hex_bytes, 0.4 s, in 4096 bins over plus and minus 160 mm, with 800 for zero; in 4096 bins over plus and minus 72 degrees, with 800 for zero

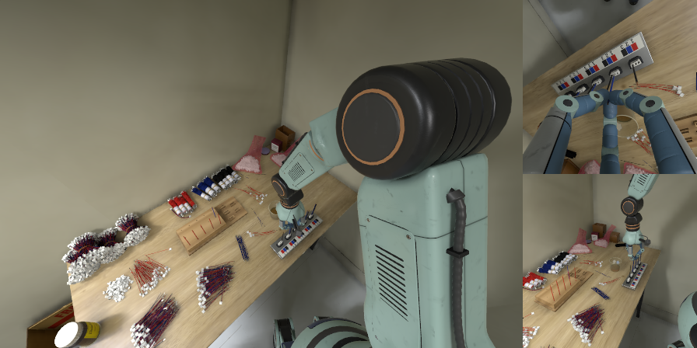R 110 654 319, 14 99 -2, -93 14 34, 0, tips 0 -9 147, 6 3 145, -5 3 145. Base. Camera 796, 0 76 66, 100 0 0

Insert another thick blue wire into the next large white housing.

80581488D800800800FFF800800800800800800800800800800800800
